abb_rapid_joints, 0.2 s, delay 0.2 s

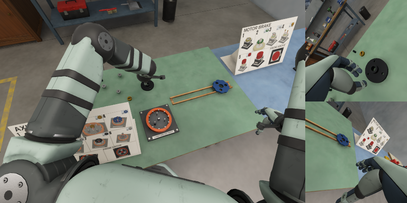R joints 122 -2 -53 127 -56 28 -19, 418 -380 173, 0 1 -100, 98 -18 0, 81, tips 13 -10 103, 18 89 104, 3 90 105, -11 90 102. L joints 109 1 27 86 42 11 22, 588 159 94, 0 0 -100, -89 -46 1, 18, tips 13 -24 104, 20 -54 105, 6 -55 105, -8 -34 55. Torso joints 799. Base. Head 12 60. Camera 120 13 715, 49 10 -87, 21 -98 0
T_ROB_R: MoveAbsJ [122.4,-2.0,-53.3,127.1,-55.9,27.6,-19.3], vmax, fine, tool0;
T_ROB_R: g_MoveTo 80.6;
T_ROB_R: Set_thumb [12.5,-10.4,103.3];
T_ROB_R: Set_index [17.7,89.0,104.3];
T_ROB_R: Set_middle [3.3,89.6,105.3];
T_ROB_R: Set_ring [-10.5,89.9,102.2];
T_ROB_L: MoveAbsJ [109.4,1.2,26.8,85.6,42.1,10.8,22.1], vmax, fine, tool0;
T_ROB_L: g_MoveTo 18.0;
T_ROB_L: Set_thumb [12.6,-23.9,104.5];
T_ROB_L: Set_index [19.9,-54.3,105.3];
T_ROB_L: Set_middle [5.6,-54.7,105.2];
T_ROB_L: Set_ring [-8.2,-34.1,55.2];
Set_torso [798.6];
Set_base [0.0,0.0,0.0];
Set_head [11.9,60.0];

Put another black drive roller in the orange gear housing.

T_ROB_R: MoveAbsJ [122.4,-2.1,-53.3,127.2,-56.0,27.6,-19.4], vmax, fine, tool0;
T_ROB_R: Set_thumb [12.5,-10.3,103.3];
T_ROB_R: Set_index [17.8,89.0,104.3];
T_ROB_R: Set_ring [-10.6,89.9,102.2];
T_ROB_L: MoveAbsJ [99.3,4.5,18.6,56.1,25.6,-3.7,0.5], vmax, fine, tool0;
T_ROB_L: g_MoveTo 18.2;
T_ROB_L: Set_thumb [12.6,-23.3,104.6];
T_ROB_L: Set_index [20.5,-55.0,105.8];
T_ROB_L: Set_middle [5.6,-54.6,105.2];
T_ROB_L: Set_ring [-8.3,-34.1,54.8];
Set_base [-0.1,0.0,0.0];
